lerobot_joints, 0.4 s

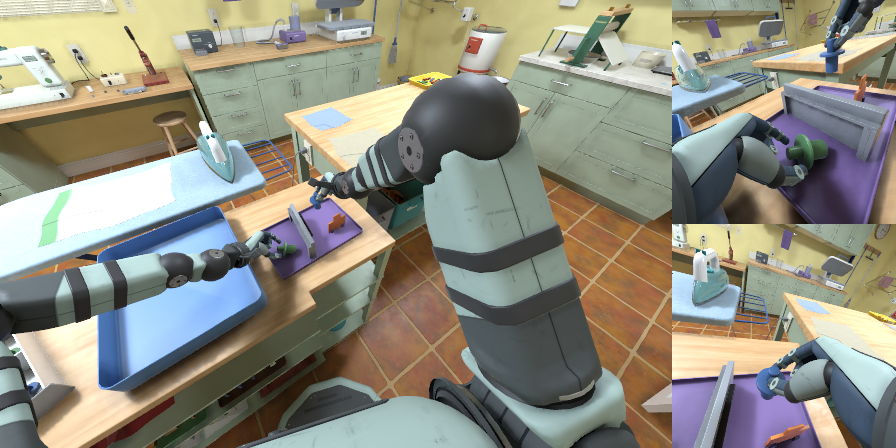R joints 139 -10 -1 100 -14 12 39, 621 -88 960, 20 48 -85, 96 -27 7, 1, tips 14 31 104, 19 53 108, 5 36 63, -8 33 56. L joints 102 41 51 108 4 19 -26, 542 57 854, 2 -64 -76, -100 4 -6, 23, tips 13 -15 105, 13 -64 106, 5 -37 63, -8 -34 55. Torso joints 676. Base. Head -14 49. Camera 130 -18 1406, 63 -16 -76, -24 -97 0
{"right_j1.pos": 139.0, "right_j2.pos": -9.8, "right_j3.pos": -1.5, "right_j4.pos": 100.2, "right_j5.pos": -14.4, "right_j6.pos": 12.3, "right_j7.pos": 38.5, "right_grip.pos": 2, "right_thumb_x.pos": 14.1, "right_thumb_y.pos": 30.9, "right_thumb_z.pos": 103.8, "right_index_x.pos": 18.8, "right_index_y.pos": 53.0, "right_index_z.pos": 107.5, "right_middle_x.pos": 4.9, "right_middle_y.pos": 36.5, "right_middle_z.pos": 62.5, "right_ring_x.pos": -8.3, "right_ring_y.pos": 33.4, "right_ring_z.pos": 55.5, "left_j1.pos": 101.6, "left_j2.pos": 41.2, "left_j3.pos": 50.9, "left_j4.pos": 108.0, "left_j5.pos": 4.5, "left_j6.pos": 18.9, "left_j7.pos": -25.9, "left_grip.pos": 28, "left_thumb_x.pos": 13.1, "left_thumb_y.pos": -15.2, "left_thumb_z.pos": 104.5, "left_index_x.pos": 13.0, "left_index_y.pos": -64.1, "left_index_z.pos": 105.6, "left_middle_x.pos": 5.0, "left_middle_y.pos": -36.6, "left_middle_z.pos": 62.6, "left_ring_x.pos": -8.4, "left_ring_y.pos": -34.2, "left_ring_z.pos": 55.5, "t1.pos": 676.5, "forward.pos": 0.0, "left.pos": 0.0, "turn_left.pos": 0.0, "pan.pos": -14.0, "tilt.pos": 49.1}

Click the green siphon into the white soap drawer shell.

{"right_j1.pos": 139.0, "right_j2.pos": -9.8, "right_j3.pos": -1.5, "right_j4.pos": 100.2, "right_j5.pos": -14.4, "right_j6.pos": 12.3, "right_j7.pos": 38.5, "right_grip.pos": 0, "right_thumb_x.pos": 17.2, "right_thumb_y.pos": 45.3, "right_thumb_z.pos": 98.4, "right_index_x.pos": 17.5, "right_index_y.pos": 39.3, "right_index_z.pos": 103.0, "right_middle_x.pos": 4.9, "right_middle_y.pos": 36.5, "right_middle_z.pos": 62.2, "right_ring_x.pos": -8.3, "right_ring_y.pos": 33.3, "right_ring_z.pos": 55.5, "left_j1.pos": 101.7, "left_j2.pos": 41.2, "left_j3.pos": 50.9, "left_j4.pos": 108.0, "left_j5.pos": 4.5, "left_j6.pos": 18.9, "left_j7.pos": -25.9, "left_grip.pos": 2, "left_thumb_x.pos": 17.1, "left_thumb_y.pos": -30.2, "left_thumb_z.pos": 104.5, "left_index_x.pos": 18.0, "left_index_y.pos": -50.8, "left_index_z.pos": 106.1, "left_middle_x.pos": 4.9, "left_middle_y.pos": -36.6, "left_middle_z.pos": 62.2, "left_ring_x.pos": -8.4, "left_ring_y.pos": -34.0, "left_ring_z.pos": 55.3, "t1.pos": 676.5, "forward.pos": -0.1, "left.pos": 0.1, "turn_left.pos": 0.0, "pan.pos": -13.9, "tilt.pos": 49.0}
